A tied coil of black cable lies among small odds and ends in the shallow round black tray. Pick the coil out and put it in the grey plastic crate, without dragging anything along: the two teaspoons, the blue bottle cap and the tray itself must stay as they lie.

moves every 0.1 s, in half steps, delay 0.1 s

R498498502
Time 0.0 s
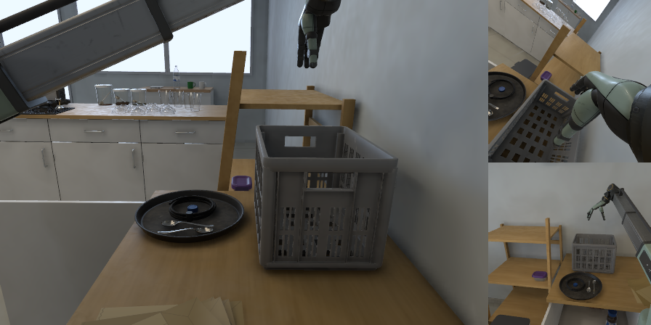C518 R536501435500600500499500600096t515488623i521606624m504606625r487607622e518461402

R485506505t500503501i500497501m500496500r500496500
R465516513t500507501i500493501m500493500r500493500
R438532521t500510501i500490501m500490500r500491500
R414546529t500510500i500490500m500490500r500490500
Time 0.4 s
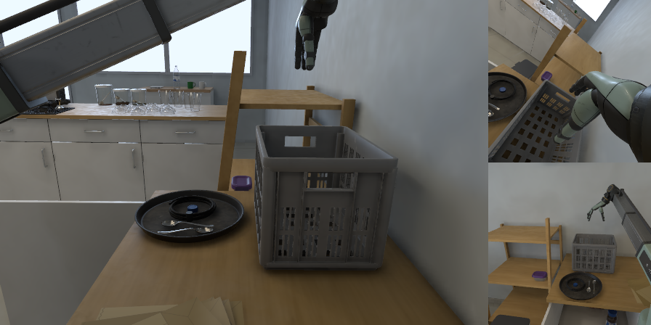C518 R532503436500600500499500600088t515495624i521598626m504599625r488599622e514463403

R395558531t500510500i500491500m500490500r500490500
R384568534t500510500i500490500m500490500r500489500
R380576536t500511500i500490500m500489500r500489500
R382582536t500505500i500496500m500495500r500495500
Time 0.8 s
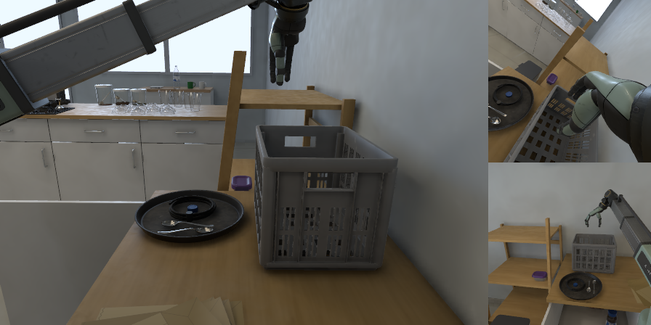C518 R518512440500600500499500600065t515506624i521586626m504587625r488587622e502469405

R386590535t500504500i500496500m500495500r500496500
R390596534t500504500m500499500
R395602533500498500500t501515498i500491499m500496499
R399606532498492500500t500501500i500499500m500499500
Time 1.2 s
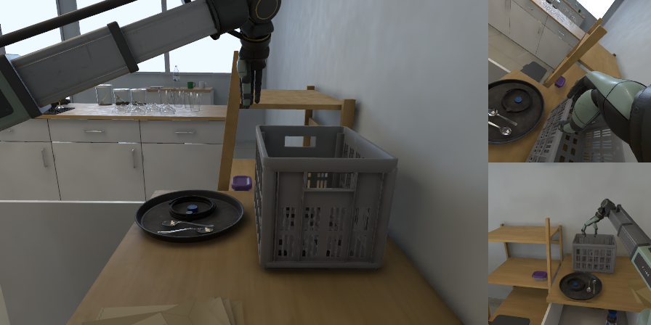C518 R499528446500600500499500600049t515516624i521579625m504581625r488582622e481485410

R403610530496482499500i500502500
R408614527494470499500
R416614527492460498500
R426614523492454498500
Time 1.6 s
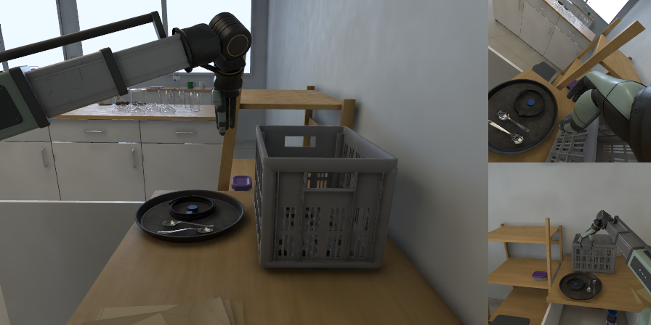C518 R486543450501600498489502599052t515514624i521581625m504581625r488581622e472496413

R436614521490450498500
R445616517490450498500
R458620515490450498500
R471624512491450496500
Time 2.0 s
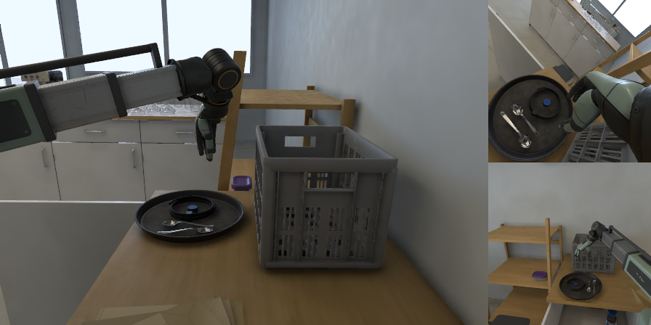C518 R477561453503600493464507593052t515513624i521581625m504581625r488581622e467511419

R480624508491454496500
R489618504493458496500
R493600503495466497500
R498580502497474497500
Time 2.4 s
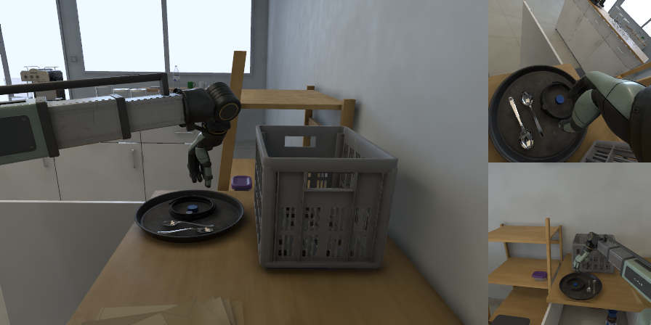C518 R474580454507599490443512581052t515513624i521581625m504581625r488581622e467525425

R498554502497484497500
hold
R500512502
R500504502500498500500
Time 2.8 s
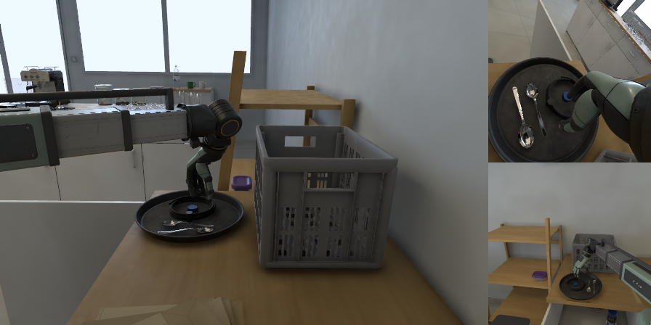C518 R473588454509599489436514575052t515513624i521581625m504581625r488581622e468534428

hold
hold
R500502500t500501500
R500524502t500504500i500496500m500496500r500496500
R500546502t500505500i500495500m500495500r500495500
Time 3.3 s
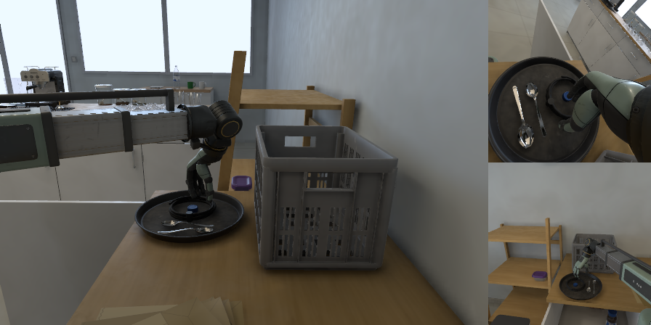C518 R474589454509599489435514575052t515514624i521581625m504581625r488581622e468535428

R499560504t500505500i500495500m500495500r500495500
R499558504t500504500i500495500m500495500r500495500
R500546502t500504500i500495500m500495500r500495500
R500532502t500504500i500495500m500495500r500495500
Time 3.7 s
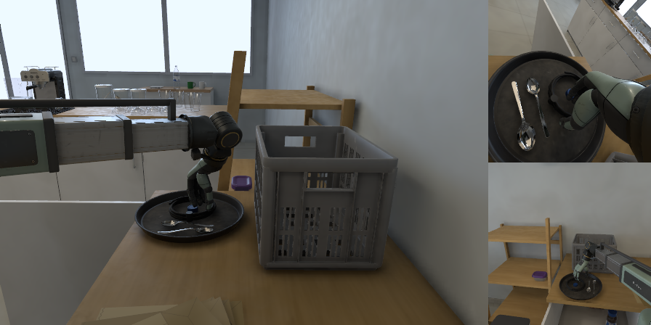C518 R474596454509599489435514575041t515519624i521575625m504575625r488575622e468541428

Rt500504500i500495500m500495500r500495500
Rt500504500i500495500m500495500r500495500
Rt500504500i500495500m500495500r500495500
Rt500504500i500495500m500495500r500495500
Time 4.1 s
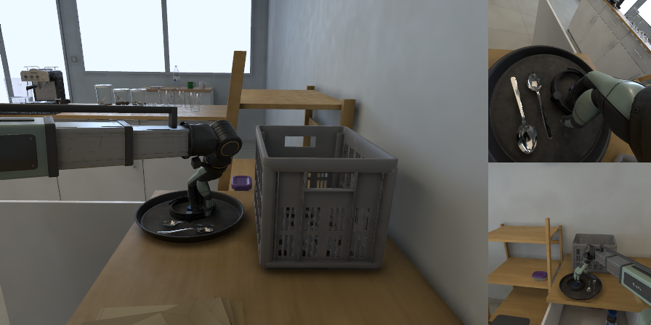C518 R474600454509599489435514575029t515524624i521568625m504568625r488569622e468544428

Rt500505500i500495500m500495500r500495500
Rt500505500i500495500m500495500r500495500
Rt500505500i500495500m500495500r500497500
Rt499500500i500495500m500495500r500500499
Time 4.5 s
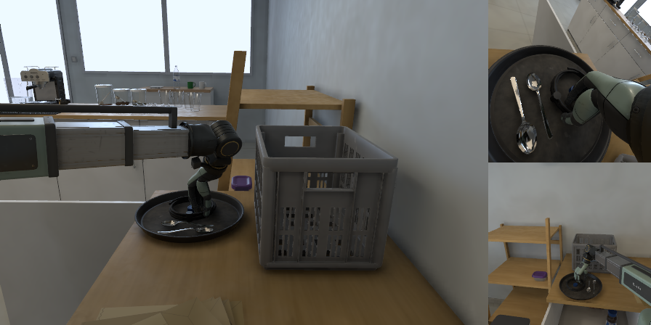C518 R473600454509599489435514575017t515529625i521561626m504561625r488563622e468544428

Ri500494500m500495500
Ri500494500m500499500
Rt501508498i500497499m500498499
Rt502521494i499492496m500495497r500499500
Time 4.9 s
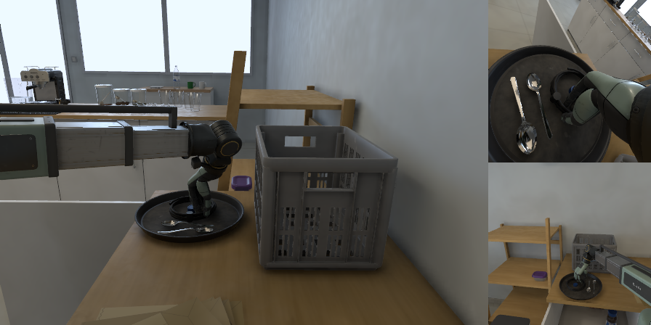C518 R473600454509599489435514575014t515528625i521556626m504557626r488563621e468544428

Rt503527490i499488494m500493496r500498500
Rt502525491
Rt502526490i500486494m501492496r500497499
Rt503528489i499484493m501491496r500496499
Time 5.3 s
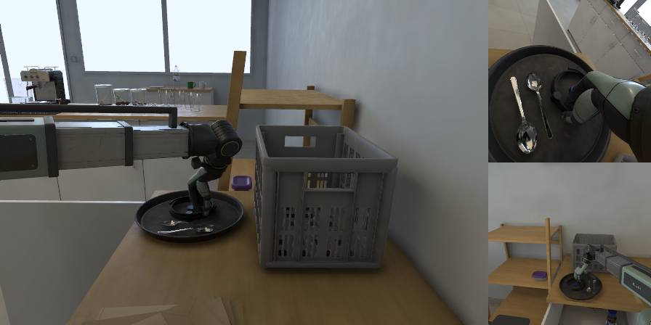C518 R474600454509599489435514575010t515532624i520556625m504557625r487563621e468544428

Rt502525491i499486494r500497499
R500498502t502523491m500492497
Rt502525490
hold
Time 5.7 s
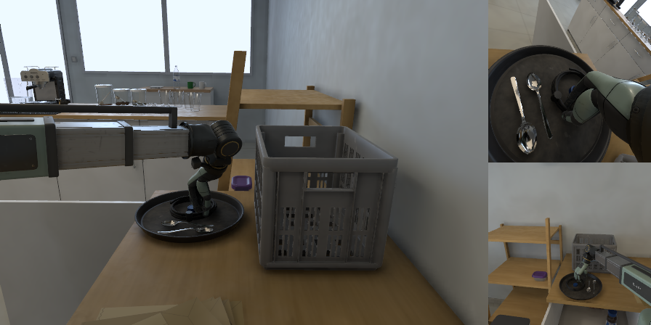C518 R474600454509599489435514575010t516532624i521556625m504557625r487561621e468544428

Rt501524492
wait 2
R500494502
R500484502e500484500
R500466502e498468500
R500446502e500448498
R500432500e498434498
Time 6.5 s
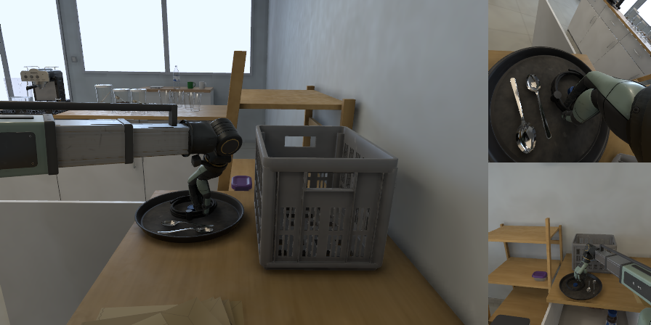C518 R474598454509599489435514575010t516532625i521556625m504557625r487562621e468542428

R498424500t500524490i499485494e498428498
R498430500t501526489i499484493m500491496r501497499e498434498
R498442502t501527488i499483492e500444498
R500444502t501529487i500480491m501489494r500496499e500446500
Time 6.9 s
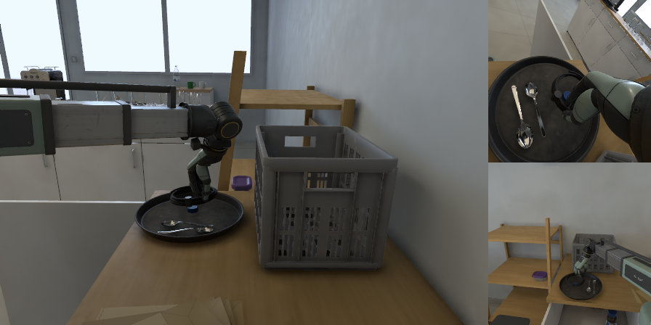C518 R474588454509599489435514575009t516533624i520557626m504557626r488561621e468532428

R500444502t501529487i500478490m502488494r500497499e500446500
R500446502e500448498
R500458500t500533486i494482492m500490495e500456498
hold
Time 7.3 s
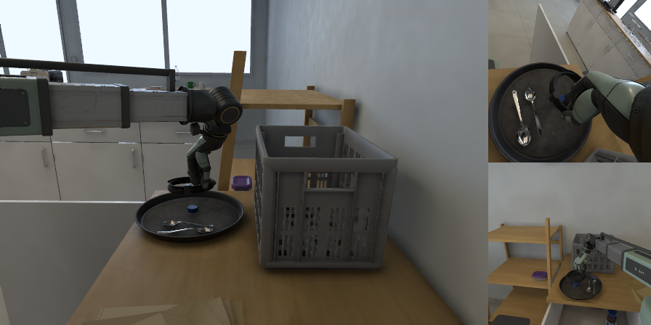C518 R474580454509599489435514575009t517532624i524556625m505556625r488561621e468524428

hold
Rt501529487i501478490m501489494r500497499
hold
hold
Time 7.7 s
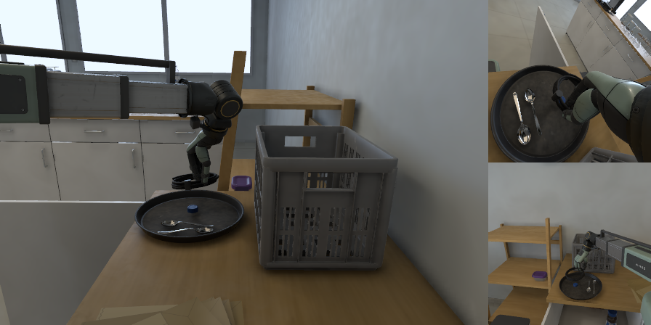C518 R474577454509599489435514575008t516534624i518558626m504557626r488560621e468521428

R506472499
R515446497500496498500
R528414494501494496500t500529487i502477489m500488494
R535392491499490496500
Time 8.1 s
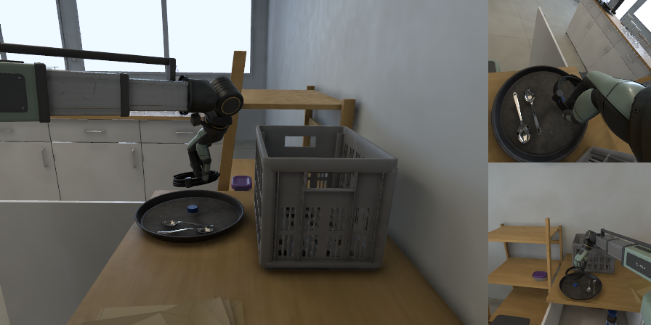C518 R475574454510599489435514575008t516534624i517558626m504557626r488559620e469518428

R543374489499488494500
R548364488497488493500i498480490m501489494
R550358486498486491500
R554356485498486491500
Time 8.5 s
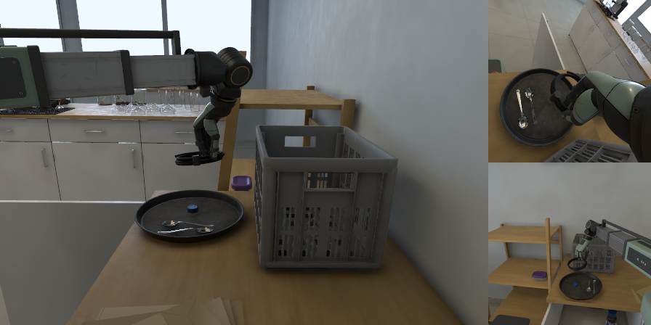C518 R481557452513599490431517571009t515533624i520557625m503557626r488560621e474503428

R559358484498484491500t501529487i504478490
R565362483496484491500
R576370480496484491500
R587380478498484491500
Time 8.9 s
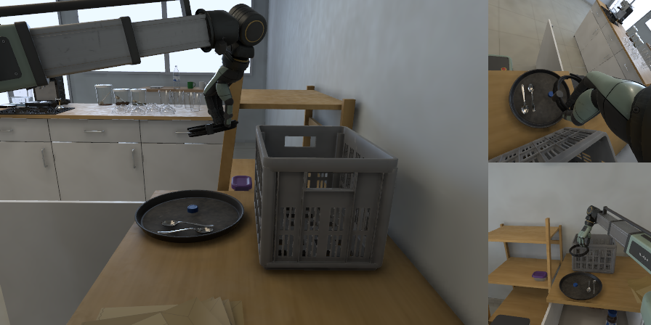C518 R490535450519598490427521565008t515534624i517557625m503557625r488559620e481484428

R602394473498486491500
R615412469497486493500
R628434466497488493500
R637454464499490496500t500529487i502478490
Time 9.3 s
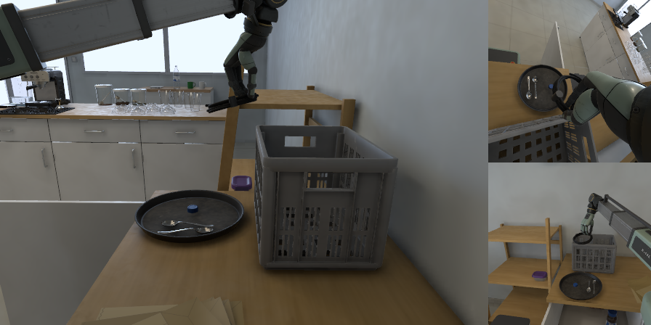C518 R507517445524597490423525558008t515534624i518557625m503557625r488559620e499466426

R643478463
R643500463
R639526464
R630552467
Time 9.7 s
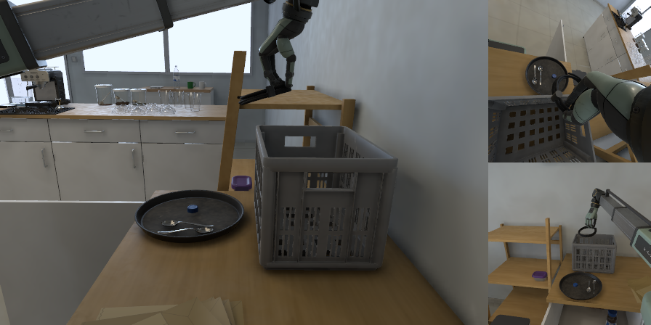C518 R526513440526596491421526555008t515534624i519557625m503557625r488560621e514463423

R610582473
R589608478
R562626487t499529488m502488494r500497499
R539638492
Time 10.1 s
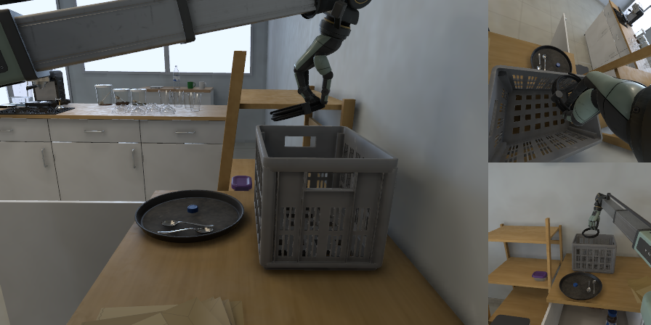C518 R545524435526596491421526555008t515534624i519557625m503557625r488560621e532472420

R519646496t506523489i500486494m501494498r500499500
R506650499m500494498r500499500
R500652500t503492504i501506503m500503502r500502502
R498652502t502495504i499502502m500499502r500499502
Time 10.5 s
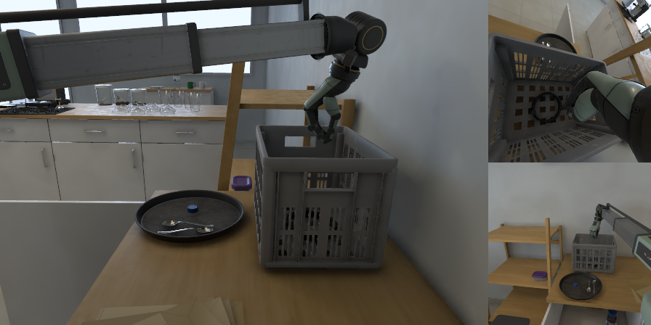C518 R550546434526596491421526555000t513545621i522549623m504551624r488557620e537492419

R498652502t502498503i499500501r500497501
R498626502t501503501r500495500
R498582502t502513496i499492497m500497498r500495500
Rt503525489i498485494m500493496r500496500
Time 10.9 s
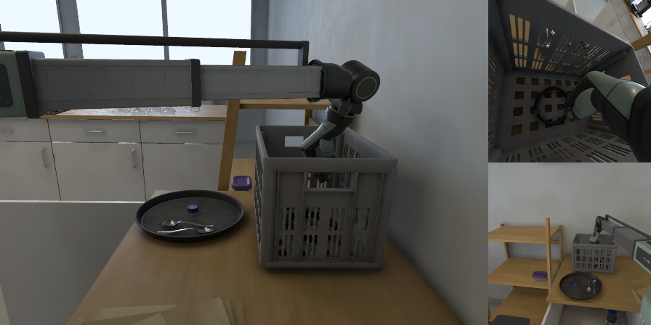C518 R550569434526596491421527555000t515541625i521552626m504551626r488555622e537512419

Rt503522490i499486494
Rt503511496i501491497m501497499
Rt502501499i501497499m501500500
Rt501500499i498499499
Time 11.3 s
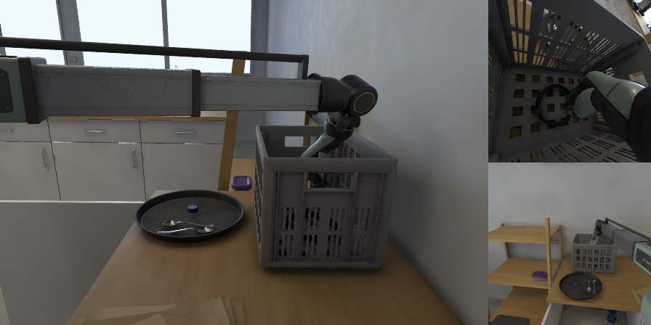C518 R550574434526596491421527555000t514545623i523550625m504550625r488551622e537517419

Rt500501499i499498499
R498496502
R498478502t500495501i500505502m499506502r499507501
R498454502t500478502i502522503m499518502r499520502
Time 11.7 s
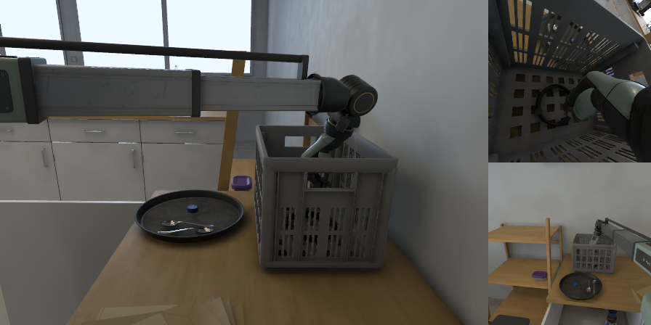C518 R550574434526596491421527555000t514542624i522552626m504550625r488551622e537516419

R500420502t500464501i500538501m500534501r500536500
R500394502t500468499i499529498m501527499r501528499
R500372502i499519498
R498360502t501493500i499510497m500510499r500507499
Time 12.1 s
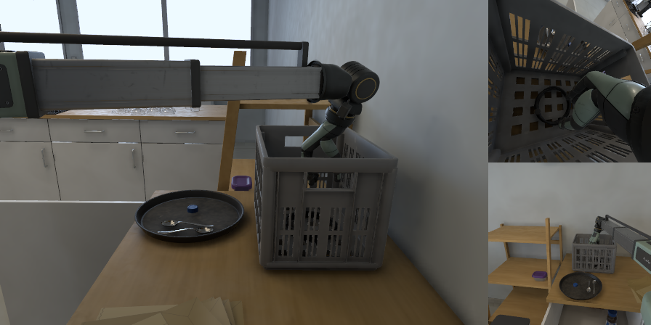C518 R550563434526596491421527555062t514507625i522585628m504582626r488586622e537504419

R498354502t501498500i499503498
R498350502
R498360502i500499499r500501500
R498374502
